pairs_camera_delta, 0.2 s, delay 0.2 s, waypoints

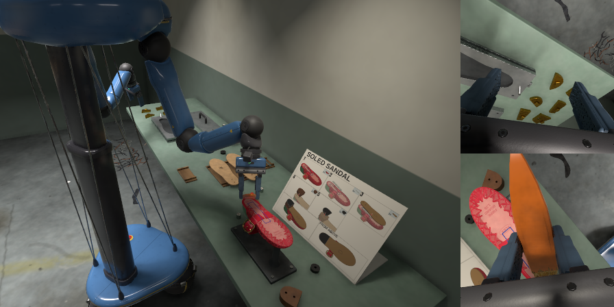R 62 136 915, -4 100 6, -100 -4 -1, 42. L -593 -331 1773, 2 68 74, -78 -46 44, 94. Base. Camera 1641, 4 -86 -51

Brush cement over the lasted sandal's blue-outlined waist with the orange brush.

R: position x=+12 y=+22 z=+12 rotation rx=+0.1 ry=-0.3 rz=-0.2 grip=-9 | L: position x=+0 y=+0 z=+0 rotation rx=+0.0 ry=-0.1 rz=-0.1 | base forward=+0 left=+0 turn_left=+0.0
